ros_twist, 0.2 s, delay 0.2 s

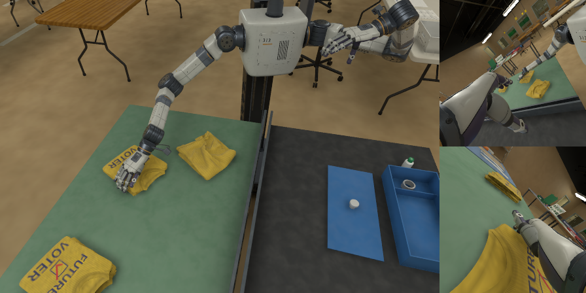R 554 -677 801, 22 -21 -95, 69 -66 30, 0, tips 56 104 75, 21 108 123, 4 105 125, -13 110 121, -35 110 99. L 450 120 1270, -1 -39 -92, 3 92 -39, 96, tips 15 12 123, 21 -104 125, 4 -107 126, -12 -107 122, -28 -105 102. Camera 1330 -413 1769, -70 9 -71, 13 99 0

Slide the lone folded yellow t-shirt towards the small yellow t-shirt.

right_twist: {linear: {x: -0.011, y: 0.002, z: 0.000}, angular: {x: 0.00, y: 0.00, z: 0.00}}
right_gripper: {position: 0.000}
right_thumb: {thumb_x: 0.000, thumb_y: 0.000, thumb_z: 0.000}
right_index: {index_x: 0.000, index_y: 0.000, index_z: 0.000}
right_middle: {middle_x: 0.000, middle_y: 0.000, middle_z: 0.000}
right_ring: {ring_x: 0.000, ring_y: 0.000, ring_z: 0.000}
right_little: {little_x: 0.000, little_y: 0.000, little_z: 0.000}
left_twist: {linear: {x: 0.000, y: 0.000, z: 0.000}, angular: {x: 0.00, y: 0.00, z: 0.00}}
left_gripper: {position: 0.096}
left_thumb: {thumb_x: 0.000, thumb_y: 0.000, thumb_z: 0.000}
left_index: {index_x: 0.000, index_y: 0.000, index_z: 0.000}
left_middle: {middle_x: 0.000, middle_y: 0.000, middle_z: 0.000}
left_ring: {ring_x: 0.000, ring_y: 0.000, ring_z: 0.000}
left_little: {little_x: 0.000, little_y: 0.000, little_z: 0.000}
